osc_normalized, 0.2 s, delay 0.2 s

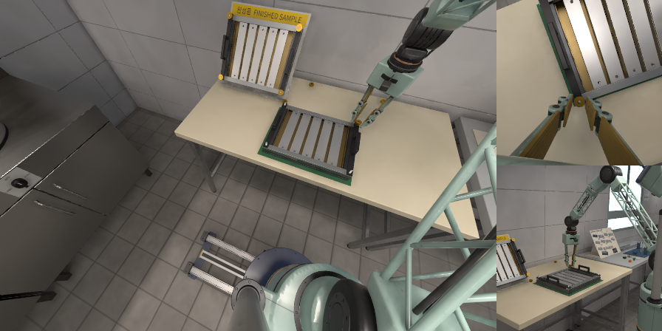R 762 -4 78, 0 0 -100, 47 88 0, 34. Base. Camera 42 236 634, 47 20 -86, 39 -92 0

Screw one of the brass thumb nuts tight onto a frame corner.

[0.000, 0.000, 0.000, 0.000, 0.000, 0.000, 0.81, 0.000, 0.000, 0.000]
